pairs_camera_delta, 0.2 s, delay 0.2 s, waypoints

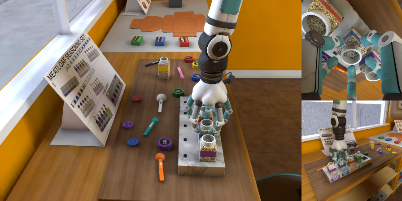R 169 70 905, 1 86 51, -22 50 -84, 57, tips 0 -36 146, 37 -12 146, 21 29 146, -22 30 147, -34 -11 146. Base. Camera 660, -4 -85 -53

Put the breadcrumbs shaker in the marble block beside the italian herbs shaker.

position x=-14 y=-60 z=+29 rotation rx=-0.1 ry=+0.0 rz=+0.1 grip=+1 thumb thumb_x=+0 thumb_y=+0 thumb_z=+0 index index_x=-1 index_y=+0 index_z=+0 middle middle_x=+0 middle_y=+0 middle_z=+0 ring ring_x=+0 ring_y=+0 ring_z=+0 little little_x=+0 little_y=+0 little_z=+0 | base forward=+0 left=+0 turn_left=+0.0
